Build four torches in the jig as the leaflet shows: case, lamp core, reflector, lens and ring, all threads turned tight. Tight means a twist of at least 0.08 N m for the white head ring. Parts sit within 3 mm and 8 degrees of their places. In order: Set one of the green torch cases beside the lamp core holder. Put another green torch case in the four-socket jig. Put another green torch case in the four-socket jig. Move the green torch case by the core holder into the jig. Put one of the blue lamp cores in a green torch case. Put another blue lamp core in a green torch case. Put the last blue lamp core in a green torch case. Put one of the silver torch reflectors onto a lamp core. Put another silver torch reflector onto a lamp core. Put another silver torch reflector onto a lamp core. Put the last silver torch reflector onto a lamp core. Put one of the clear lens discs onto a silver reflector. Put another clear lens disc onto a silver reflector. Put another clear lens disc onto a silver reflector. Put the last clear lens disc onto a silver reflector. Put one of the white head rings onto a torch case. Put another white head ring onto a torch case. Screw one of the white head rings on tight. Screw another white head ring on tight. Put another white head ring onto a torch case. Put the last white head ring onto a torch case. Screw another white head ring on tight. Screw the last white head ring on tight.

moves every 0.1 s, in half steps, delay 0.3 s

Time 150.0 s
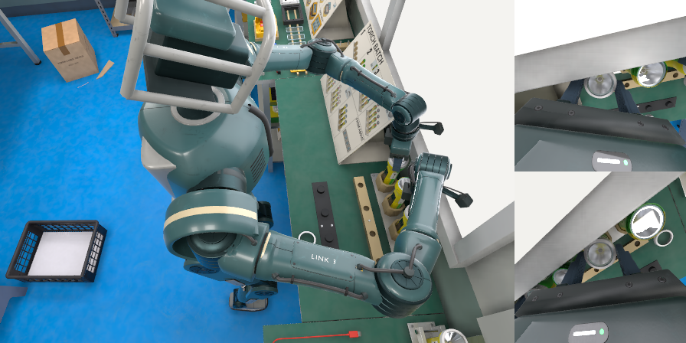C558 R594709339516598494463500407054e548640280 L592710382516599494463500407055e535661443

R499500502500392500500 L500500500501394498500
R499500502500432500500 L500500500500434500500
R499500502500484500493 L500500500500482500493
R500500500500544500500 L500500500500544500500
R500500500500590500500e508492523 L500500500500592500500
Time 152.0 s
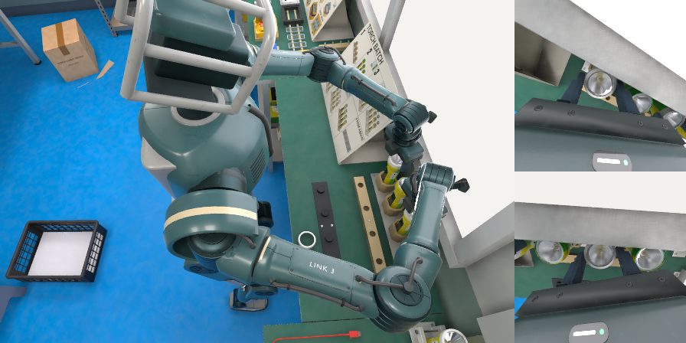C558 R594709339517599502514500401054e547640275 L592710382517598503514500401055e536662440

R500500500500518500505 L500500500500518500505
R500500500500458500500 L500500500500458500500
R500500500500410500500 L500500500500410500500
R500500500500388500500 L499500502500390500500
R499500502502392501500 L500500500500394500500e509508467
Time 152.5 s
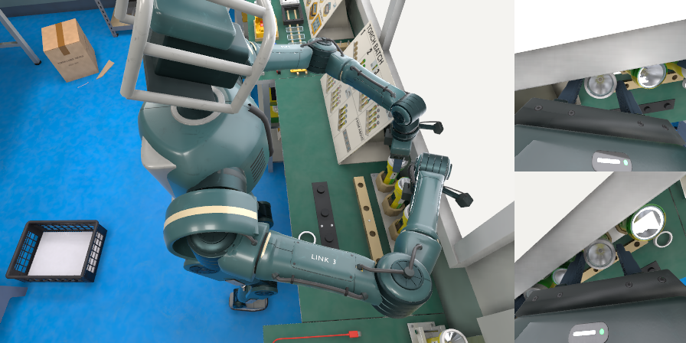C558 R594709339517599497486499401060e548640278 L592710382517598498486500401060e535661442

R499500502502432501500 L500502500500432500500
R500500500500484500489 L500500500500484500489
R500502500498546499500 L499500502500546500500
R500500500498586499500 L502500501500586500500
R501500498500568500500 L502500501500566500500
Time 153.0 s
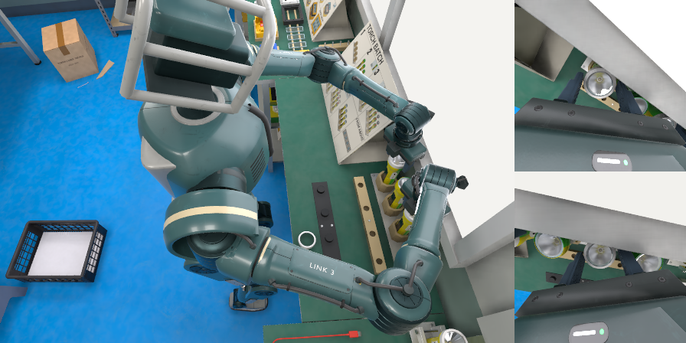C558 R594709339516599507540500409054e546640273 L592710382516598507540500408055e536663437

L498500499500528500500
R501500498500506500493 L498500499
L500500500502502501493
L500500500502502501504
hold
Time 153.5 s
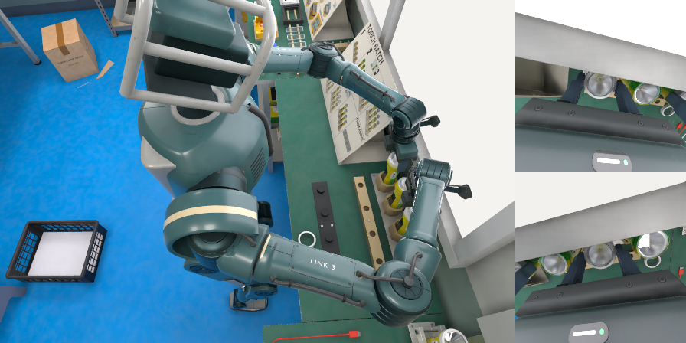C558 R594709339517599501504500400054e547640276 L592710383518598500504500400054e535662441

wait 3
R501500498500544500500e506492516 L500500500500544500500
R501500498500580500500 L500500500500580500500
R500500500498562499500 L500500500500562500500
L500500500500524500500
R500502500500494500500 L500500500500494500500
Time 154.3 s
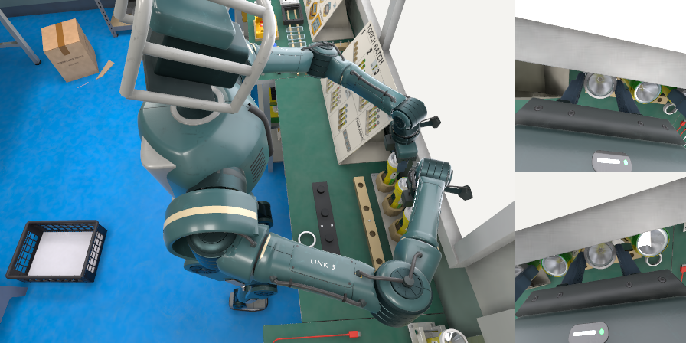C558 R594709339517599497485500401055e548639278 L592710382517598497484500401054e535661442

R500502500500478500500 L500500500500478500500
R500502500500482500500 L500500500500482500500
R500502500500492500510 L501500498500492500510
R500502500500498500506 L501500498500498500506
hold
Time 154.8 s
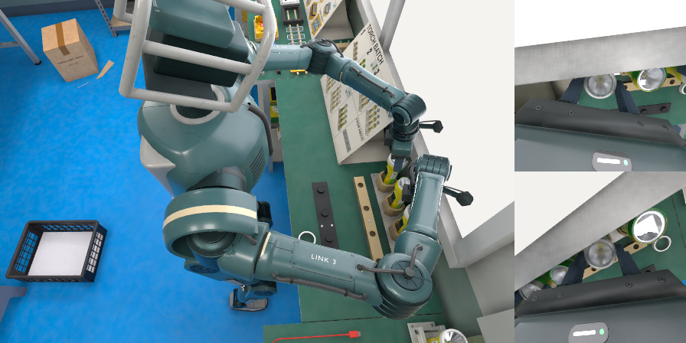C558 R594709339517598496477500403054e548639279 L592710383517598496477500403054e535661442

hold
hold
hold
R498488499 L497490500
R493474495500500500508 L492476497500500500508
R484458481500498500500 L479458488
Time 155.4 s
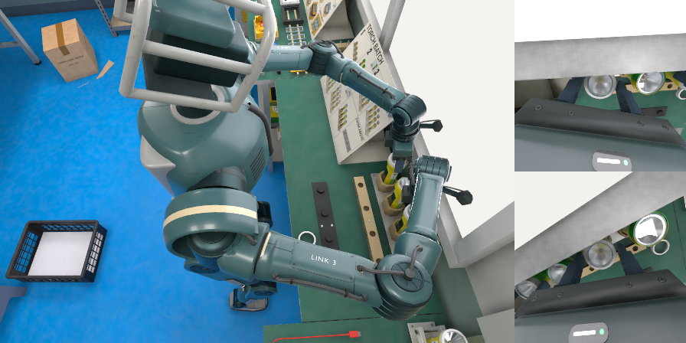C558 R594709339517598496478500403060e548639278 L592710382517598496478500403060e535661442

R473450462500496500500 L463448476500496500500e507482505
R460458438500492500500 L443456463500494500500e508486499
R452482425502488501500 L427476451500492500500
R452524425502486501500 L420510444500490500500
R456564430500486500500 L418542443502490501500
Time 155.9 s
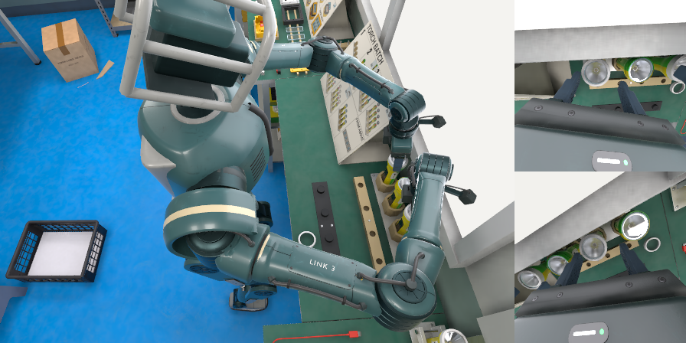C558 R588699331517598496481500402068e544634268 L584700378517598496480500402068e536658443

R458588434499486502500 L418560443502490501500
R458596434499488502500 L418564443500490500500
R458598434500488500500e459530454 L416564441499490502500
R459596437500486500500 L416564441499490502500
R461588441500488500500 L418564443500490500500
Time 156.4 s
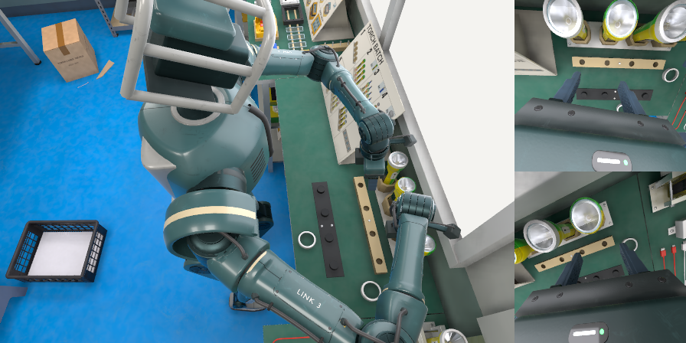C558 R578712314517598499493500400068e533641250 L564708364518598499488501401068e535668435

R466578447500490500500 L418564443500490500500e482544449
R475556463500492500500 L418564443500490500500e479544446
R486532478 L417564444500492500500e474546443
R494514491500498500500 L422560448500492500500e470544445
R500504497 L434550454498492499500e470536452
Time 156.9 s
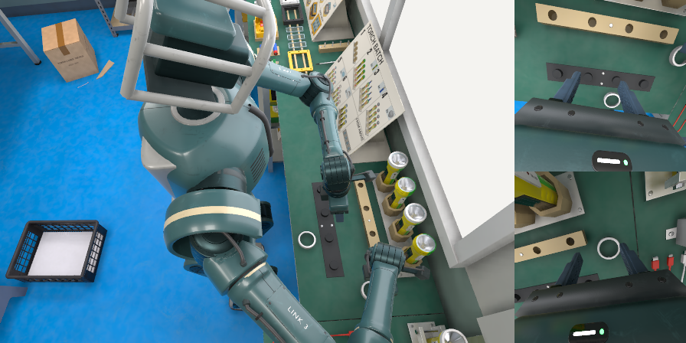C558 R567736298517598501503500400068e523647241 L542726349518598500498501400068e530680421

L454534468e479524468
L474520482499498502500
L489510492499498502500
hold
hold
